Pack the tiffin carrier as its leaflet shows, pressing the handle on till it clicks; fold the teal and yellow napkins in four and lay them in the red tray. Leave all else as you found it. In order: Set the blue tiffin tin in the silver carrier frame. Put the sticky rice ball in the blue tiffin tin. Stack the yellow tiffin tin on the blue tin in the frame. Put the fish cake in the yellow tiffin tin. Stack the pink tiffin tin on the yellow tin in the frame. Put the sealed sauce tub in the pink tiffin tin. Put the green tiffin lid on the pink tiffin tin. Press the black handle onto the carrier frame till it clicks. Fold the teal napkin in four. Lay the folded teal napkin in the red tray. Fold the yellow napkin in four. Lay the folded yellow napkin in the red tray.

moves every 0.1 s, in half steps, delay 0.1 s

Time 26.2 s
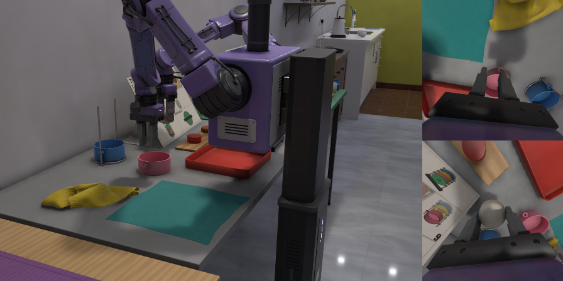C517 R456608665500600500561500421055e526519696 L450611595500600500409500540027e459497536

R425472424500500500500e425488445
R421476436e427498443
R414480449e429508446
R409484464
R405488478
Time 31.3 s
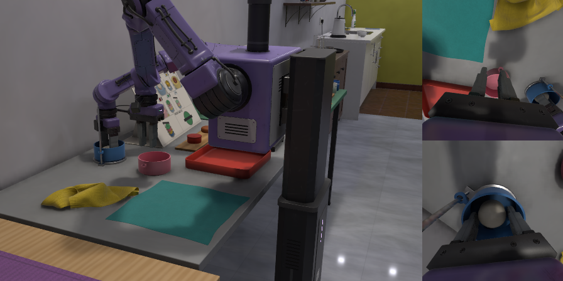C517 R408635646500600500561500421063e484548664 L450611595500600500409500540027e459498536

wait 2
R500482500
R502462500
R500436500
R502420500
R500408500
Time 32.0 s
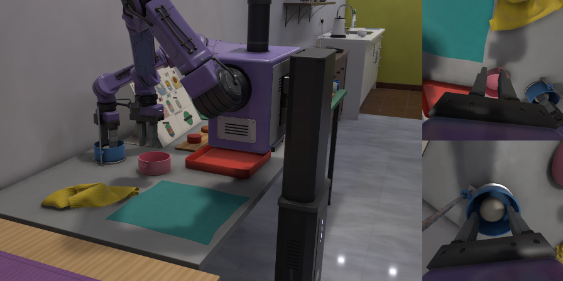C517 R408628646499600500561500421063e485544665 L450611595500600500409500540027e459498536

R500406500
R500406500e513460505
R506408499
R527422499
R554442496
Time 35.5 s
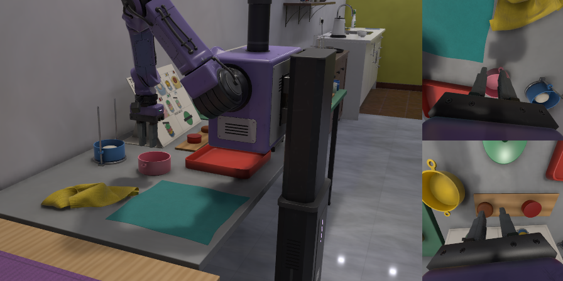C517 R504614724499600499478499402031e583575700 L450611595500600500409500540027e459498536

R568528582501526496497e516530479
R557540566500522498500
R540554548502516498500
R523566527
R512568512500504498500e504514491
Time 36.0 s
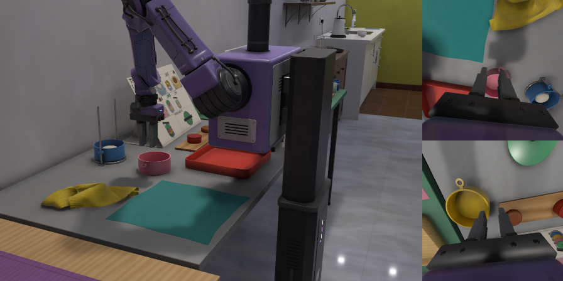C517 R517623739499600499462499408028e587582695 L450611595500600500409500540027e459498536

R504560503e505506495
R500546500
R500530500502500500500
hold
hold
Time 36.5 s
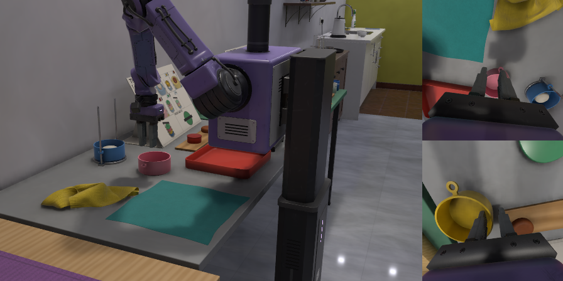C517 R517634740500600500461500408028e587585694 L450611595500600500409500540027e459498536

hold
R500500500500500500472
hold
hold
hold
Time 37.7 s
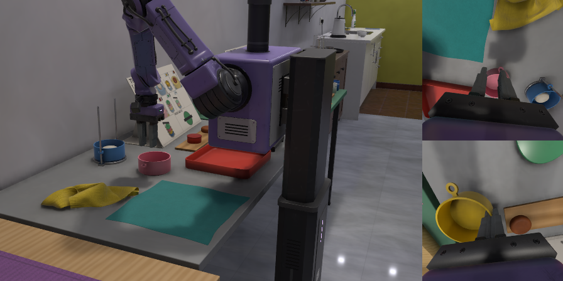C517 R517629740500600500461499408004e588583694 L450611595500600500409500540027e459498536

R478432465500482500500e498476512
R468444445500472498500e498476512
R460456431500464498500e493478513
R456466422500460498500
R454470420500458500500
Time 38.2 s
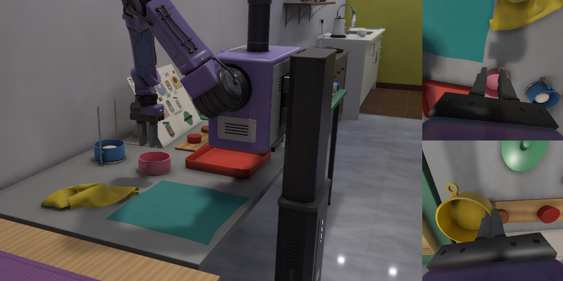C517 R511616729500600500479500402004e587578697 L450611595500600500409500540027e459498536

R454472420500458500500
R454472422500460502500
R454472422500460502500
R454472422498460500500e471462525
R454472422500458500500
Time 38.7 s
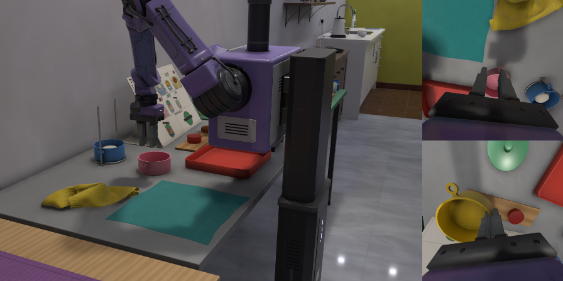C517 R501610711500600500511500401004e584571701 L450611595500600500409500540027e459498536

R454472422500458500500
R454472422500460502500
R454472422500460502500
R452472422500460502500
R448472423500460500500
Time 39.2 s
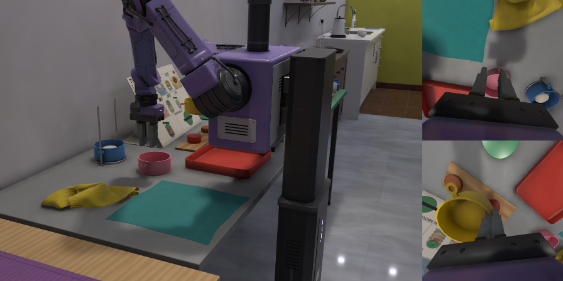C517 R491604693500600500543500410004e574556707 L450611595500600500409500540027e459498536

R442472422500460500500
R436470418500460502500
R432470420500460502500e407418486
R428470419498460502500
R424472420498460502500
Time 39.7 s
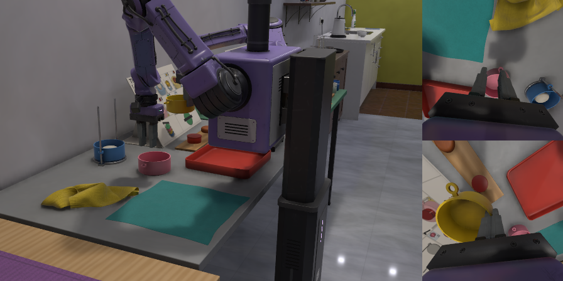C517 R477598675501600501569500428004e556531706 L450611595500600500409500540027e459498536

R419472421498462502500
R415472425499464504500
R415472425499466504500e404470459
R414472427499466504500e407480456
R416472427500466502500e407488452
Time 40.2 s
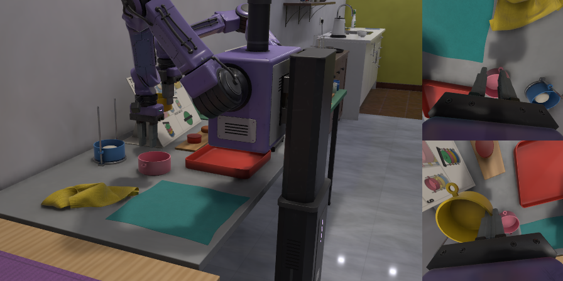C517 R459592657501600500587499451004e532519698 L450611595500600500409500540027e459497536

R414472428500466502500
R414474430500466502500
R411478446499472504500
R409484466499480504500
R410490489499488504500
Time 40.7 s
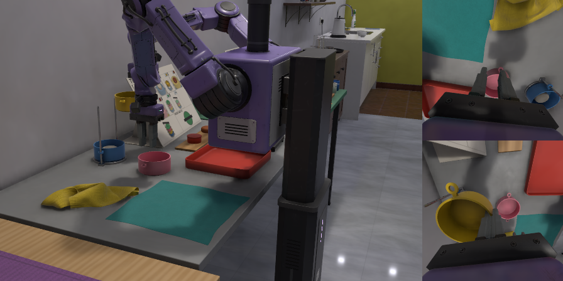C517 R440587642501600500597499475004e512517686 L450611595500600500409500540027e459498536

R415496506e446526465
R422502515
R433506518
R455510512
R478512506
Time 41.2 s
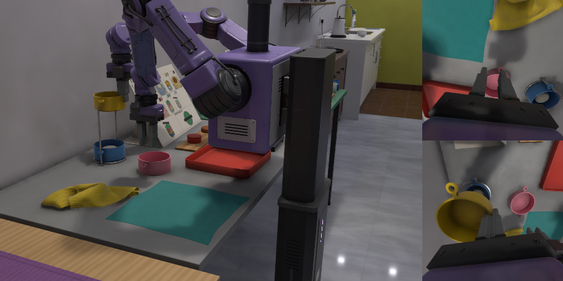C517 R423587643501600500598499478004e500522677 L450611595500600500409500540027e459498536

R493508505
hold
hold
hold
hold
hold
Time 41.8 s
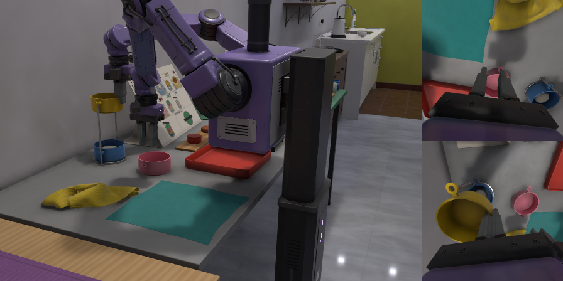C517 R421589644500600500598500478004e498523676 L450611595500600500409500540027e459498536

R500500498
R498504498500502500500
R498508498
R498510498500504502500
R500512498
R500512498
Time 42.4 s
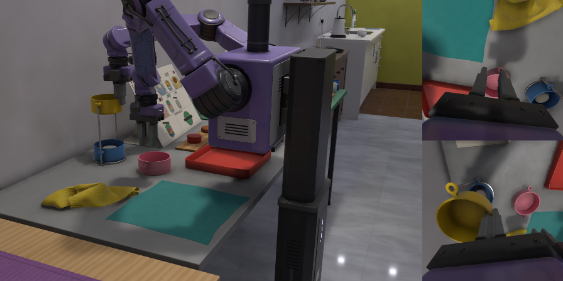C517 R421591643500600500597500477004e498524676 L450611595500600500409500540027e459498536

R500512500
R500512500
R500512500
R500510500
R500508500
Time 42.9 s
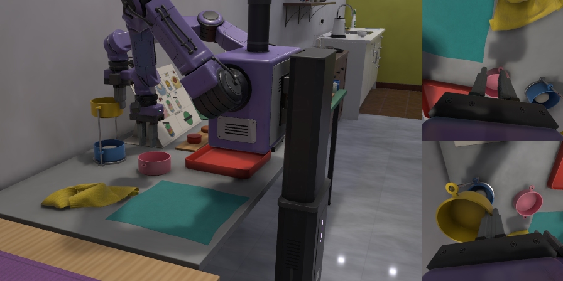C517 R421593643500600500597500476004e498525676 L450611595500600500409500540027e459498536

R500506500
hold
hold
hold
R500508498
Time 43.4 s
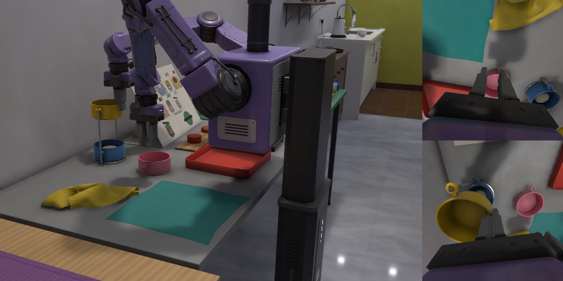C517 R421595643500600500597500476004e497525676 L450611595500600500409500540027e459498536

R502518498
R502532500e493518505
R500540500e493520505
R500546500502500500500e491524504
R500548500
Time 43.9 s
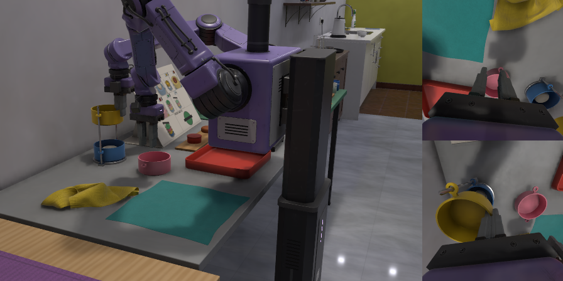C517 R421602643500600500597500476004e496529677 L450611595500600500409500540027e459498536

R502548500
R502548500
R502548500500498500500
R500546500
R500538500
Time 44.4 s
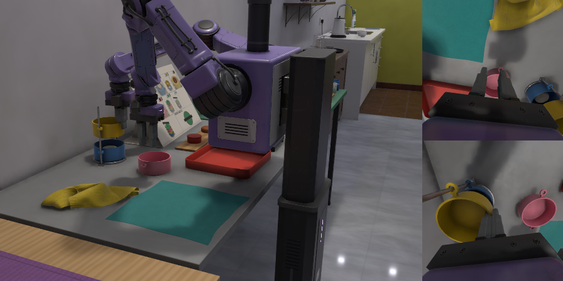C517 R421612643500600500597500477004e494533677 L450611595500600500409500540027e459498536

R500530500
hold
hold
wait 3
R500500500
R500502500
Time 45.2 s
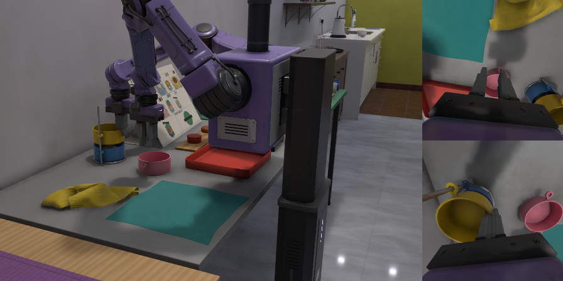C517 R421617643500600500597500477004e493535677 L450611595500600500409500540027e459498536

R500504500
R500506500
R500506500
R500506498
R500506498
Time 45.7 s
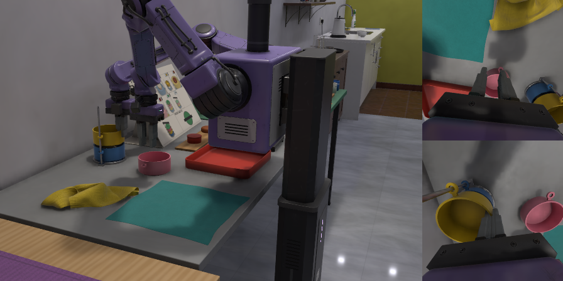C517 R421619643500600500597500477004e493536677 L450611595500600500409500540027e459498536

R500506500
R500506500
R500506500
R500508500
R500508500
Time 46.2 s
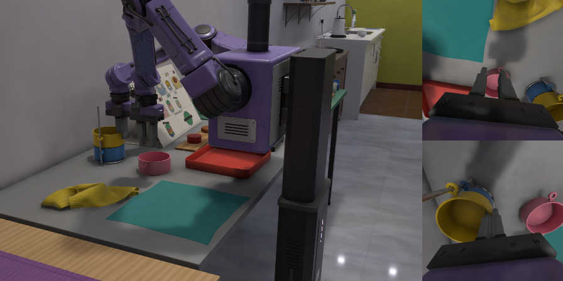C517 R421621643500600500597500477004e493537677 L450611595500600500409500540027e459498536

R500506500
R500506500
R500508500
R500500500
hold
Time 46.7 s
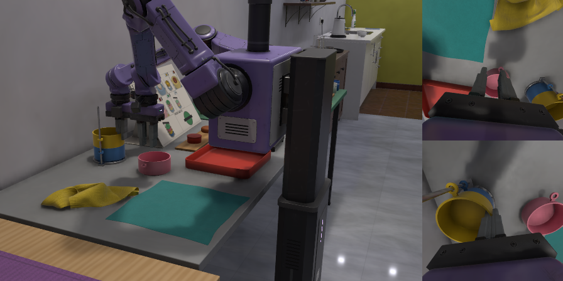C517 R421621643500600500597500477004e493537677 L451611595500600500409500540027e459498536

hold
hold
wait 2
R500500500500500500520
hold
hold
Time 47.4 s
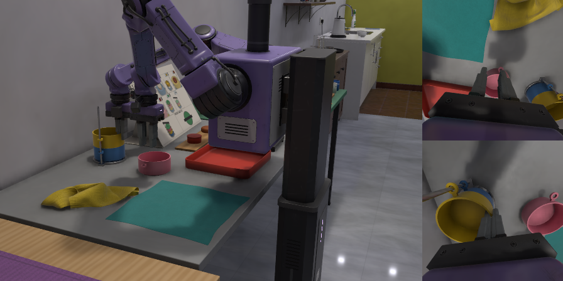C517 R421621643500600500597500477018e493537677 L450611595500600500409500540027e459498536

hold
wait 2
R500486500
R500468500
R502446500
R508432502
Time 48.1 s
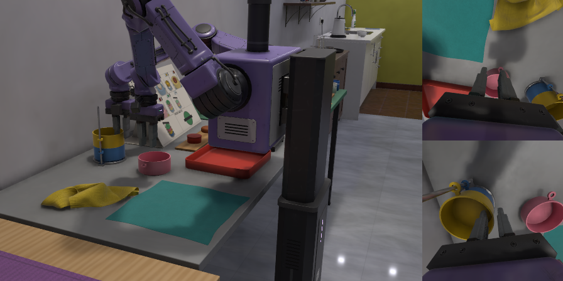C517 R421618643500600500597500477024e493536677 L450611595500600500409500540027e459498536

R531434508
R560448516e549460540
R587470523e565466555
R601484527e574472561
R607494535500502498500e580478560
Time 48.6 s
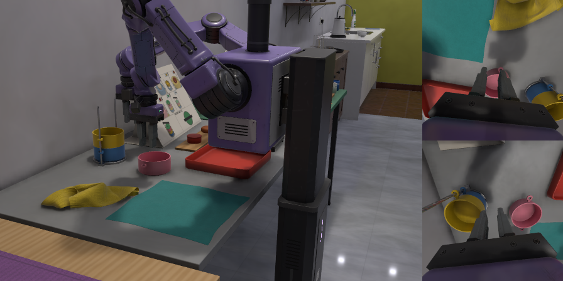C517 R432606646499600500597501477024e502527683 L450611595500600500409500540027e459498536

R604498542500506498506e586486559
R597504557500510498500
R586510570500514498510
R576514584500518498500
R566518592500522498506e587524545
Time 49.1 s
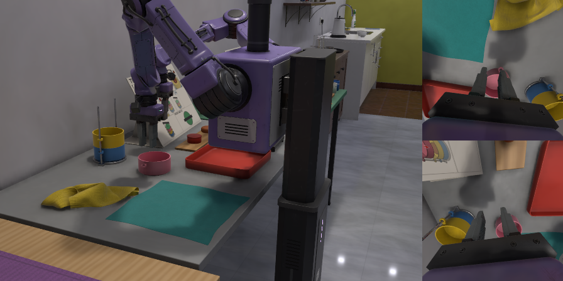C517 R454606658499600500596501471036e522524697 L450611595500600500409500540027e459498536

R559520595500524498500e586532541
R557520596500524498506
R556520598500524498500
R558520599500524498506
R559520597500524498500
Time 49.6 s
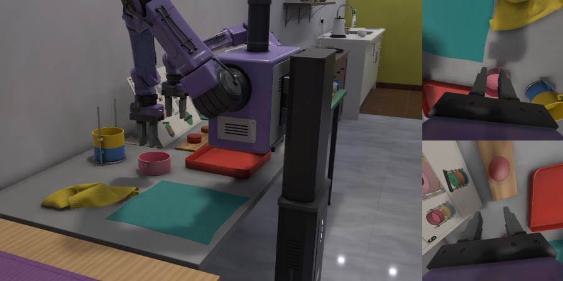C517 R469611683500600500588500452054e546532707 L450611595500600500409500540027e459498536

R559520597500524498506e582556516
R556520598500524498500
R556520598500526498506
R556520598502526498500
R559520597502524498506
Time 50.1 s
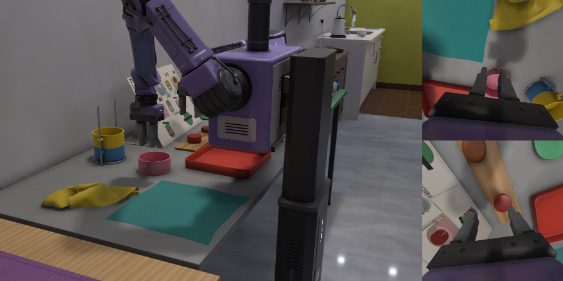C517 R480614702500600499578499437066e561542709 L450611595500600500409500540027e459497536

R558520599502524498500
R558522599500524500505
R554530592500522498500
R550540581500520498500
R536554558502514498500
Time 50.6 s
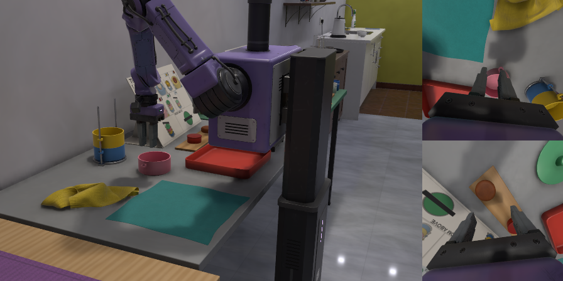C517 R492620724500600499565499424077e574555707 L451611595500600500409500540027e459497536

R523564537502510500500
R511568518
R505566507
R500554502
R500540500
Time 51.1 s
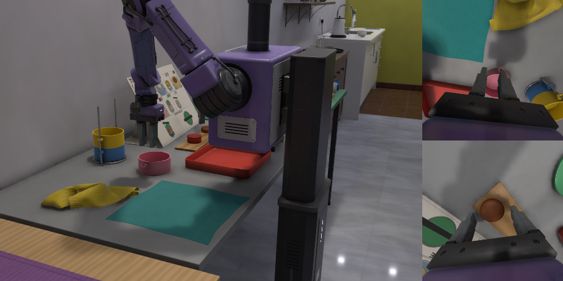C517 R496634730500600500561500421077e574557707 L450611595500600500409500540027e459497536

R500522500
hold
hold
hold
hold
hold
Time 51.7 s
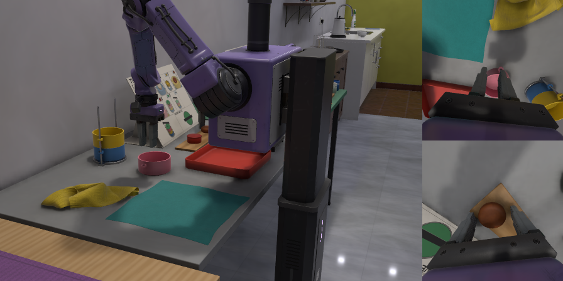C517 R497638730500600500561500421077e572555707 L450611595500600500409500540027e459497536

R500500500500500500497
R500500500500500500496
hold
R500500500500500498497
hold
R500500500500500500497
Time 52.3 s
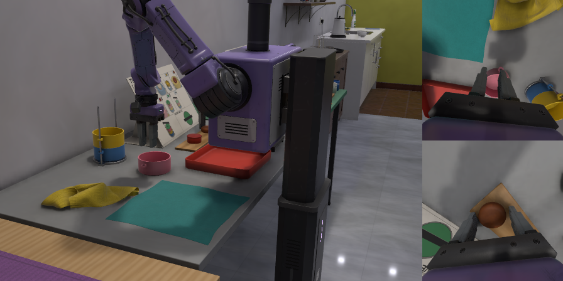C517 R497638730500600500561500421070e572555707 L450611595500600500409500540027e459497536

hold
R500498500500500500497
hold
R498500500500500500497
hold
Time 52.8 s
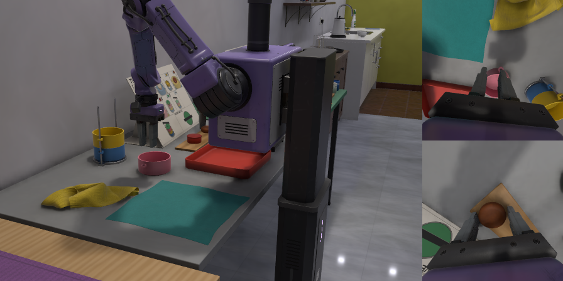C517 R497638730501600500561500421064e572555708 L450611595500600500409500540027e459497536

R500500500500500500497
hold
R500498500500500500497
hold
hold
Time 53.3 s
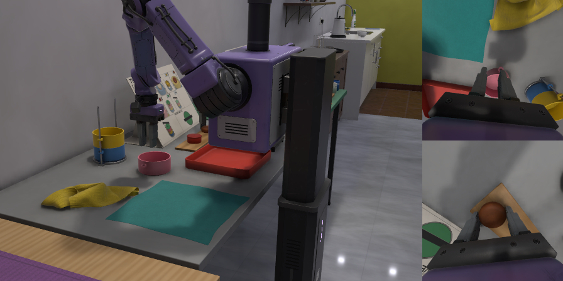C517 R496638730501600500561499421057e572555708 L450611595500600500409500540027e459497536

hold
R500500498500500500497
R500500498500500500496
hold
hold
hold
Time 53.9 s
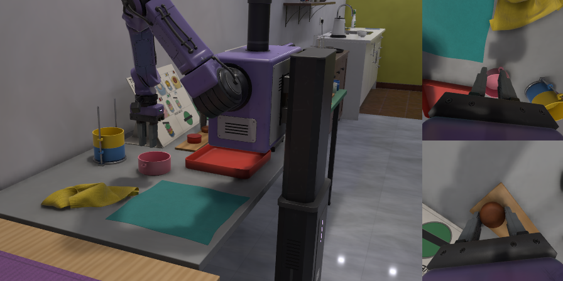C517 R496638730501600500561499421052e572555708 L450611595500600500409500540027e459497536

R500488500
R500474500500500500497
R498454500500500500496
R499440494500500500509
R492432478500500500497
R483434460
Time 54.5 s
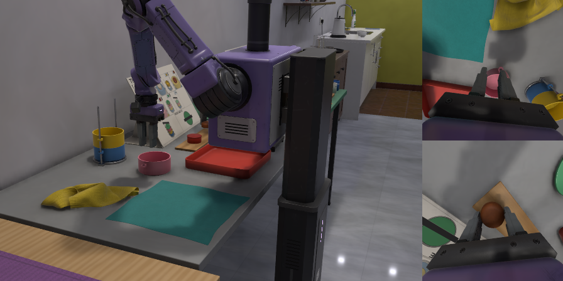C517 R496631730500600500561500421050e574557707 L450611595500600500409500540027e459497536

R472444435
R465454418500500500496
R462462403500500500509
R458464400500500500497
R458466398498500500509
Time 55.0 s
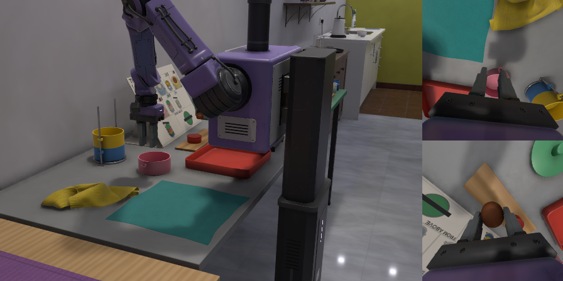C517 R490619716500600501561500421048e573555707 L450611595500600500409500540027e459497536

R456468400
R454470402498500500497
R449470403498500500496
R445472404e420434495
R450478421498500500497
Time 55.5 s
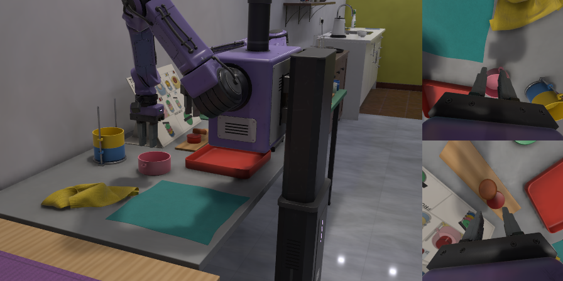C517 R480611693501600501561500421043e560540708 L450611595500600500409500540027e459497536

R468488453
R487496483500500502497
hold
R502500500500500502497
R500500500
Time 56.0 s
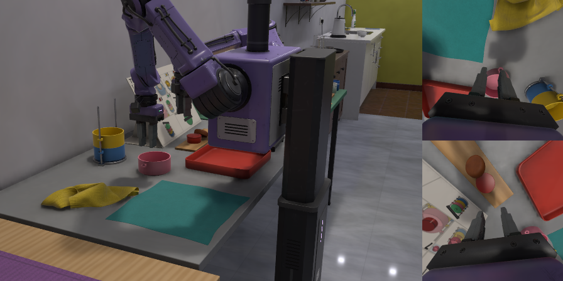C517 R474609683500600500561500421037e551533707 L450611595500600500409500540027e459498536

R498500500500500500497
hold
R500500500500500500497
hold
R500500500500500500497
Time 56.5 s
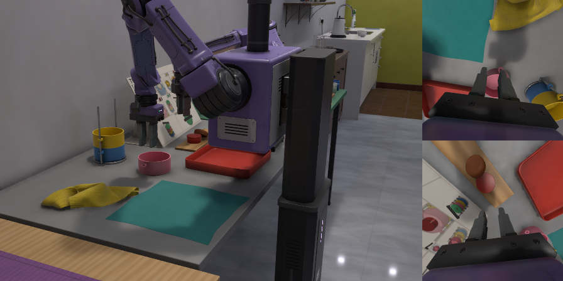C517 R473609683500600500561500421028e551533707 L450611595500600500409500540027e459498536

hold
R500500500500500500497
hold
R500500500500500500497
hold
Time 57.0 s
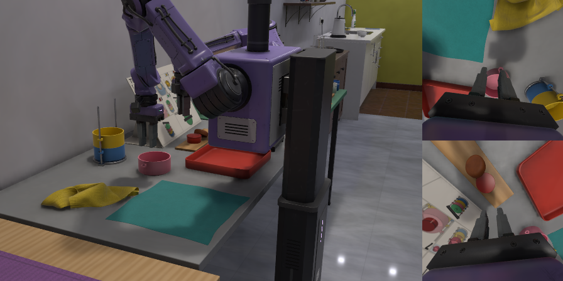C517 R473609683500600500561500421022e551533707 L450611595500600500409500540027e459498536

R500500500500500500497
hold
R500498500500500500497
hold
R500500500500500500497
